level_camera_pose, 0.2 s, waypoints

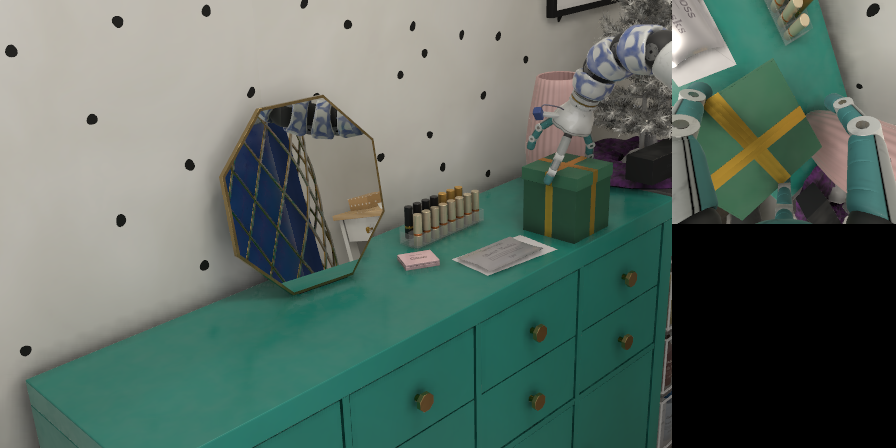R 444 602 1872, -30 89 34, 33 -23 92, 142, tips 0 -90 142, 52 30 152, -75 44 144. Camera 759, -2 36 93, 100 7 0
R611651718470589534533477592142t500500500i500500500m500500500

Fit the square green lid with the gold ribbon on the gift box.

R611654718470589533532476592126t504515506i501501500m514479507
